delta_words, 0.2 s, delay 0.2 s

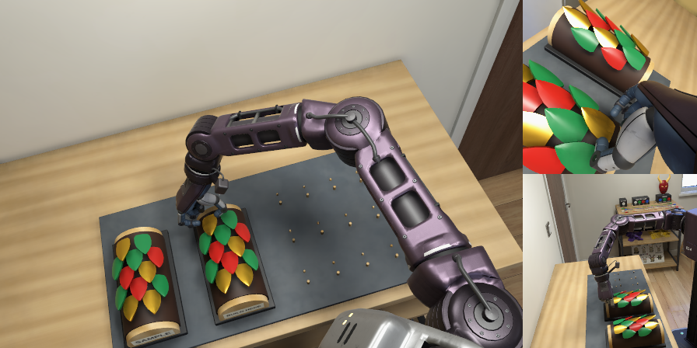R -173 869 475, 34 93 -12, -92 30 -24, 20, tips 15 16 91, 14 60 92, 5 38 54, -8 35 48, -18 35 43. Base. Camera 961, -7 83 55, 100 8 0

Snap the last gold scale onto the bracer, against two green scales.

R left 7 up 62 near 16 open 38t500474512i498528512m500499506r500498505l501497504 B500500500
